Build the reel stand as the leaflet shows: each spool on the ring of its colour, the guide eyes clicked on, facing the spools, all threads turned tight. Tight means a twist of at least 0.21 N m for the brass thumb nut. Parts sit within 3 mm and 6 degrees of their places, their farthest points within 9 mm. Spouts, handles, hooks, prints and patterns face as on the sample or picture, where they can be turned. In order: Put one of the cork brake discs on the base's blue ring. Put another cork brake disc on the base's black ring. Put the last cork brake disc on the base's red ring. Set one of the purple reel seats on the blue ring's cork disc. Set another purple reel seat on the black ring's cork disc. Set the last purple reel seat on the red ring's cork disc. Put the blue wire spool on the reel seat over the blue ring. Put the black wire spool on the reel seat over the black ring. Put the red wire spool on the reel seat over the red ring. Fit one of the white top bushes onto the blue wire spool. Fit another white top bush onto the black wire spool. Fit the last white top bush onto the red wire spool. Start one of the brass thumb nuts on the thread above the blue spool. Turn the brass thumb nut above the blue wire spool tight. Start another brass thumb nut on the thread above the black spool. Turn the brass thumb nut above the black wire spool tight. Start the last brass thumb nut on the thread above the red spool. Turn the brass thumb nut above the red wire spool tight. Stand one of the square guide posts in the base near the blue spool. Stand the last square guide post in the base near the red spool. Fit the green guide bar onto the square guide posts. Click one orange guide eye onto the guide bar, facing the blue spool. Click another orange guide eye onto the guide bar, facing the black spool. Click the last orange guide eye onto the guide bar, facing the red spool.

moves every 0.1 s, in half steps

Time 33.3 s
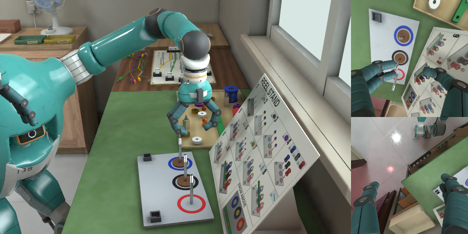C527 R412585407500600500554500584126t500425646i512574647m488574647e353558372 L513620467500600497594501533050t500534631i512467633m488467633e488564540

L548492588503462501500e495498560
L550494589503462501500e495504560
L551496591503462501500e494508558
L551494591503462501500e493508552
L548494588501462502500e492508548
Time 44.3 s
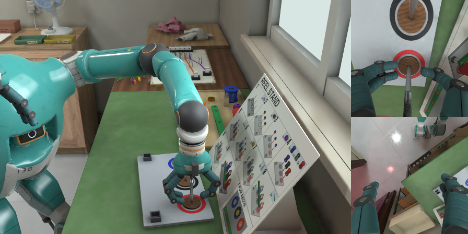C527 R412585407500600500554500584126t500425646i512574647m488574647e353558372 L508650432500600500599500515043t500530630i512470631m488470631e485581502

L500444500t500504502
L501424502
L501406502
L500400507500502500500
L500424533500508500500
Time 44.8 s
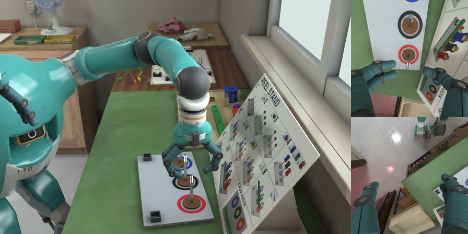C527 R412585407500600500554500584126t500425646i512574647m488574647e353558372 L508628432500600500599500514050t500534632i512467632m488467632e482572502

L505456561500516500500
L508482580501526502500
L508498587501534502500
L509506596500536500500e522488598
L510508605502536499500
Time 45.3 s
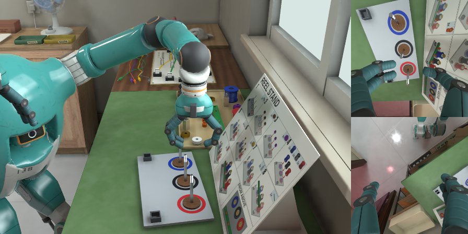C527 R412585407500600500554500584126t500425646i512574647m488574647e353558372 L510623454500600500599500489050t500534632i512467632m488467632e488566525

L509508611502538499500
L509510608501538502500
L509510608501536502500
L509510608501536502500
L509510608501536502500
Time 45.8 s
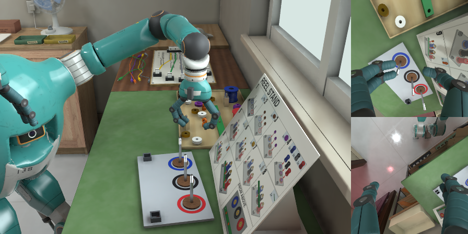C527 R412585407500600500554500584126t500425646i512574647m488574647e353558372 L513625484500600500589500455050t500534632i512467632m488467632e489569554

L510510610500538500500
L509510608500538500500e472516591
L510508610502536499500e466514585
L510508610502536499500
L509510608501538502500
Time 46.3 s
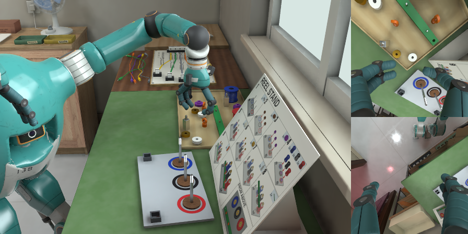C527 R412585407501600500554500584126t500425646i512574647m488574647e353558372 L515628514500600500569500427050t500534632i512467632m488467632e480575580

L509510608501538502500
L509510608502536499500
L509508608502536499500
L510508610500538500500
L512510608500538500500
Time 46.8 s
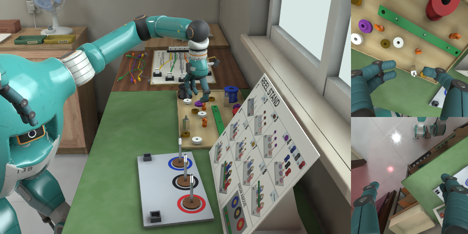C527 R412585407500600500554500584126t500425646i512574647m488574647e353558372 L518630544500600500539500408050t500534632i512467632m488467632e467582598

L511510607502538499500
L510510602502538499500e459522536
L509510596502538499500e464524530
L506510577500536500500
L504514559501530502500
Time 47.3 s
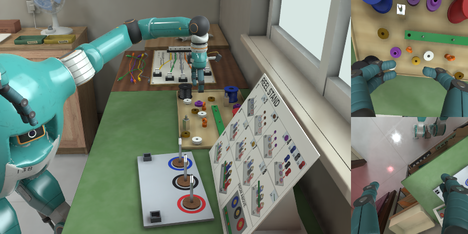C527 R412585407501600500554500584126t500425646i512574647m488574647e353558372 L520633570500600500505500400050t500534632i512467632m488467632e457587607

L504526552503518501500
L504538547502506499500
L503534531
L503526512
hold
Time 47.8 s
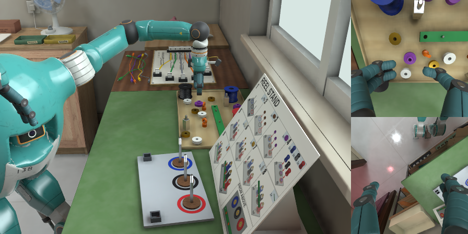C527 R412585407500600500554500584126t500425646i512574647m488574647e353558372 L521641580500600500497500400050t500534632i512467632m488467632e453588610

L501504497
hold
L498500501
hold
L500500500
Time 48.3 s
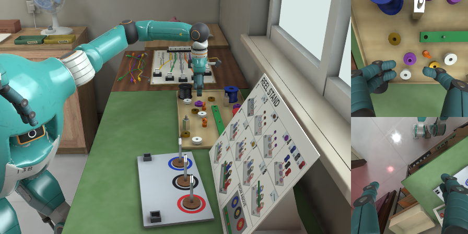C527 R412585407500600500554500584126t500425646i512574647m488574647e353558372 L521641580500600501497501400050t500534632i512467632m488467632e453588610

hold
hold
L502518499t500497498i500504498m500504498
L502536499t500498499i500501500m500501500e503510501
L502546499t500497498i500503498m500503498
L502546499t500500499i500499500m500499500
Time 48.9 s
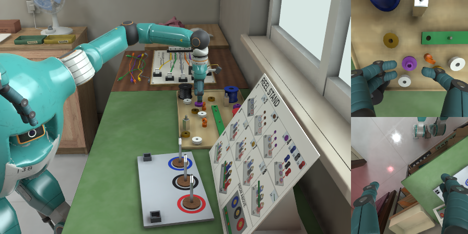C527 R412585407500600500554500584126t500425646i512574647m488574647e353558372 L521649580500600501497501400045t500531630i512469631m488469631e453590610

L500540500t500498499i500502499m500501499
L500530500t500499500m500501500
L500516500
hold
L500500500
hold
Lt500495500i500504500m500505500
